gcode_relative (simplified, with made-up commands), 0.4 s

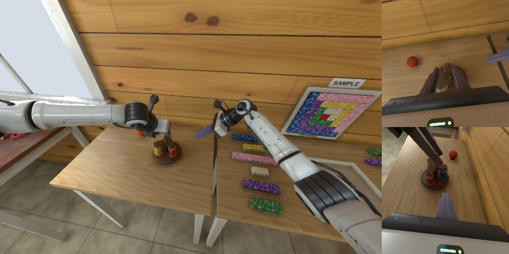R 607 73 106, 7 69 -72, 100 -10 0, 0. L 578 233 126, 59 2 -81, 4 -100 0, 43. Base. Camera 153 16 547, 75 15 -64, 19 -98 0

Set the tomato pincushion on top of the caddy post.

T1 G91 G1 X-24.5 Y46.0 Z-21.2 A6.6 B-0.7 C-2.2 S0.0
T2 G91 G1 X33.5 Y71.3 Z-11.3 A-0.2 B-1.5 C-3.5 S62.8
